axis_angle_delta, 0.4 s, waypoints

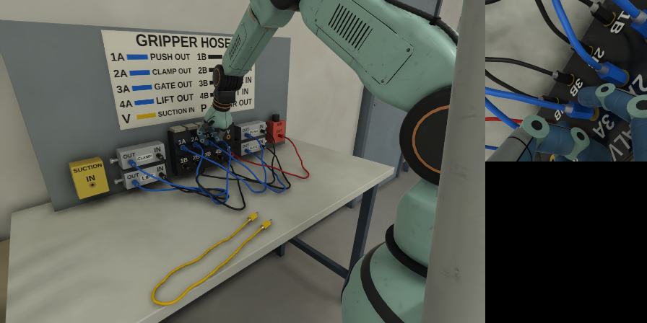R 672 -63 131, 40 1 -92, 92 0 40, 35, tips 0 29 103, 22 9 143, -22 8 142. Base. Camera -83 405 413, 72 -58 -37, -63 -78 -1

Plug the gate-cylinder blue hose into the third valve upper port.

position: -0.2 0.0 0.0; rotation: 0.45 -0.89 -0.05 0.7; gripper: 3.1; thumb: 0.0 0.0 0.0; index: -0.5 0.1 0.3; middle: 0.6 0.1 0.3
base: 0.0 0.0 0.0
